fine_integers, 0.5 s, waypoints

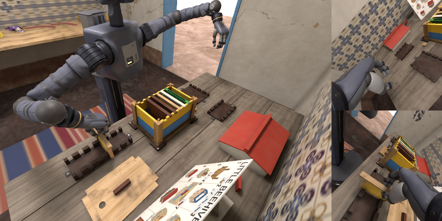R 254 -432 126, 0 0 -100, 32 95 0, 12, tips 15 33 124, 24 59 125, 6 59 125, -10 40 62, -21 39 56. L 521 380 298, 0 0 -100, -82 57 0, 21, tips 15 -29 124, 23 -65 125, 7 -65 125, -10 -40 66, -21 -39 59. Base. Camera 667 -678 635, -31 67 -67, 89 45 4
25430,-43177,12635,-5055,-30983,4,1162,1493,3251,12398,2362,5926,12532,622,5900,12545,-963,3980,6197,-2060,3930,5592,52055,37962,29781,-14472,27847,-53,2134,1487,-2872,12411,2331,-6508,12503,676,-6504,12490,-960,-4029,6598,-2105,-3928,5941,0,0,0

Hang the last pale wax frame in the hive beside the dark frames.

26727,-41052,20800,-5054,-30990,12,0,1585,4383,12069,2270,5345,12344,553,5240,12322,-960,3978,5847,-2073,3983,5295,52063,37985,29771,-14472,27848,-55,2131,1498,-2889,12412,2329,-6513,12501,666,-6470,12485,-961,-4029,6609,-2081,-3931,5947,-4,1,1
